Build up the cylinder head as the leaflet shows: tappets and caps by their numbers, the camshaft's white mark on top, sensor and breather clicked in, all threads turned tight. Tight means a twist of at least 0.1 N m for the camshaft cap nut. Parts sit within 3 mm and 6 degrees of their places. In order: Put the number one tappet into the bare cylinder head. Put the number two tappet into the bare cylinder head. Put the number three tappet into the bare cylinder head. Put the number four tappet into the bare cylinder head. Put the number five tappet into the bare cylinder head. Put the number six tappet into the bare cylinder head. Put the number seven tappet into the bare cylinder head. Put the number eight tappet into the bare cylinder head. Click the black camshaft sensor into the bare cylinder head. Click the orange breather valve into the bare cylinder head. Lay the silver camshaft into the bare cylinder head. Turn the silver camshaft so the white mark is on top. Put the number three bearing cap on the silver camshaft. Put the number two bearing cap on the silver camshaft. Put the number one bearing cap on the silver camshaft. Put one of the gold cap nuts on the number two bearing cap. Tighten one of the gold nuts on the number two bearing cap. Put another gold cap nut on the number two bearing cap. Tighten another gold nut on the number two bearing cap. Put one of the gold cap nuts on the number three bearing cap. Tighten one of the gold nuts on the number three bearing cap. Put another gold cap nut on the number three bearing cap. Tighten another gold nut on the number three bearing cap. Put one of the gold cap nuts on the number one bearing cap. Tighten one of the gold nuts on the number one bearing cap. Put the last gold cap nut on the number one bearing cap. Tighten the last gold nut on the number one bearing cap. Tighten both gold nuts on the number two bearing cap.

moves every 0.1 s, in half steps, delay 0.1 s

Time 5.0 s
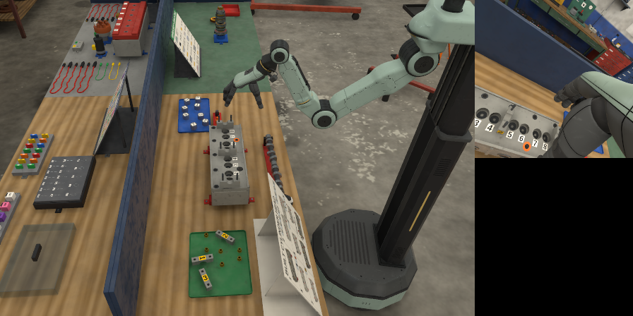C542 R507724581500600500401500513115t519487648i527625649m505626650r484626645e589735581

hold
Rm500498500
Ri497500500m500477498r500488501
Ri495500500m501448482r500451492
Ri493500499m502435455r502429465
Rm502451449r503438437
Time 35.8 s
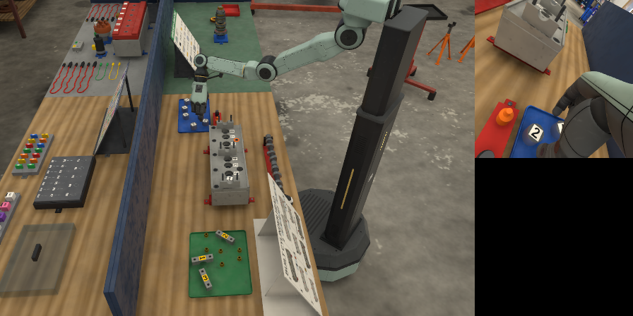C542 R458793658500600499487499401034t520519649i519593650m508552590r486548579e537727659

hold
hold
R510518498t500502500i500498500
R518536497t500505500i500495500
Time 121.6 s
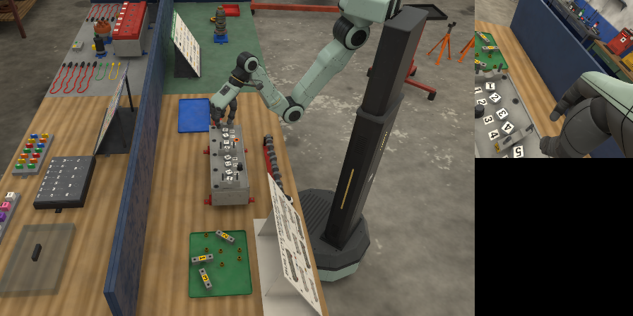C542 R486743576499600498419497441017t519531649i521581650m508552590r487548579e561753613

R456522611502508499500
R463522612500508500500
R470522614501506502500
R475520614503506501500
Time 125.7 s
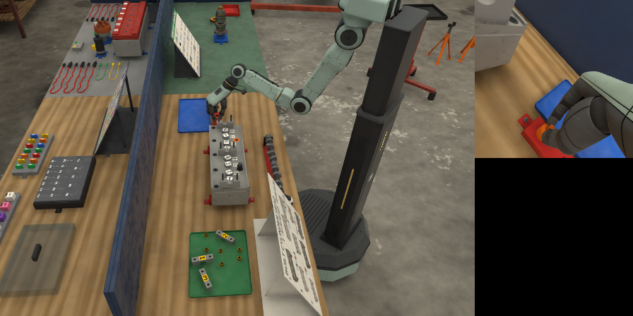C542 R476797657500600500408500461000t520541649i522569650m508552590r487549580e579762644

R500484500i501495499
R500468500t501507498i501494498m500500496r500500496
R500460500t501507498i501493498m500500496r500500497
R500456500t501508498i501492497m500500496r500500497
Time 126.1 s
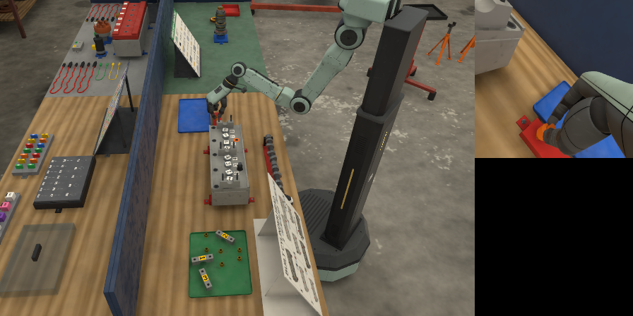C542 R476793657500600500408500462000t519544648i522569650m508553586r487549576e579762644

R498454501t501509498i501491497m500500496r500501497
R500454500t502510497i502490497m500500496r500501497
R504446499501498508500t502512497r500501497
R505430496504498522500t502513496i502489496m500500497r500501497
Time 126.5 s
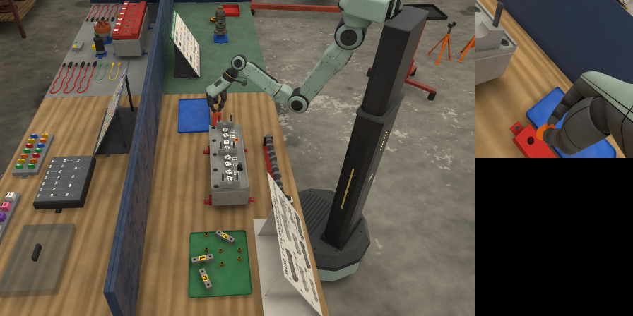C542 R476784657500600500408500462000t519544648i522568650m508553581r487550572e576761645

R510410488508500533500
R517394477509500540500i502488496m500501497r500501498
R523394459507500540500
R529408440503500537500
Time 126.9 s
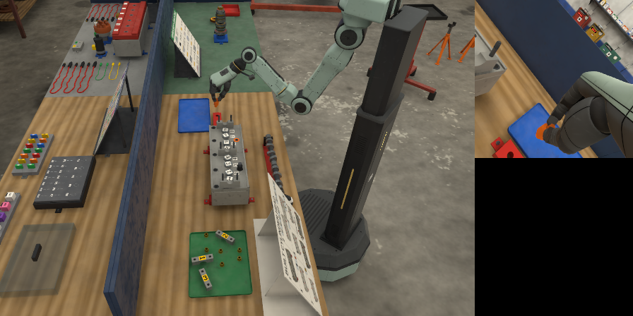C542 R477764655476597505410480461000t519545648i522568650m508553578r487551569e581763643

R533432417498500529500
R537454400496498517500
R540470391494498507500
R539476389493498498500
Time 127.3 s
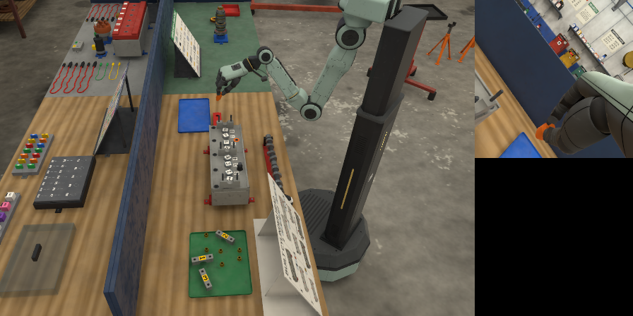C542 R483748638456590506416462461000t519545648i523568650m508554576r487551568e591767636

R537476390491496488500
R536476392493496481500
R533478391494498472500
R532486392495498464500
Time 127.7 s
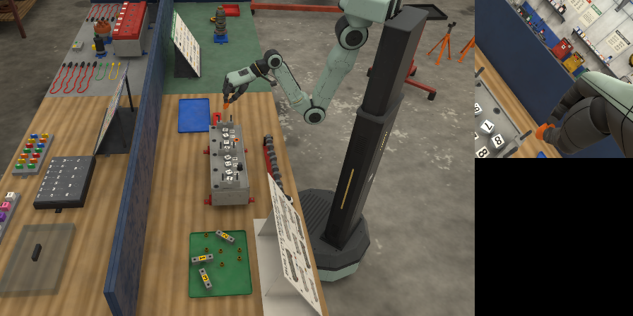C542 R492742614462593501415465461000t519545648i523568650m508554576r487551568e591767630

R526512405497500454500t503512496i501488496r500501499
R517542425501500451500
R508576459502500465500
R502598489501500485500
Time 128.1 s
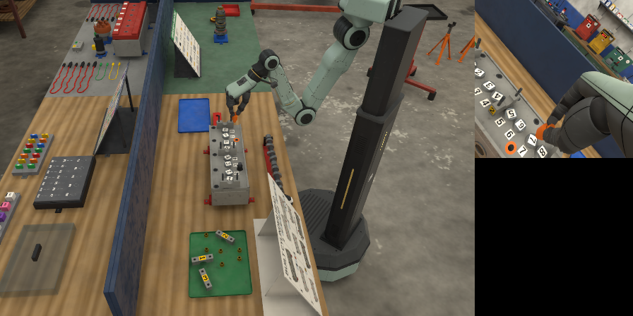C542 R499746593493600500408493462000t520545648i522569650m508554576r487552567e576762621

R501588502
R501560504
R501532502500500500500
Rt502510497i501490496
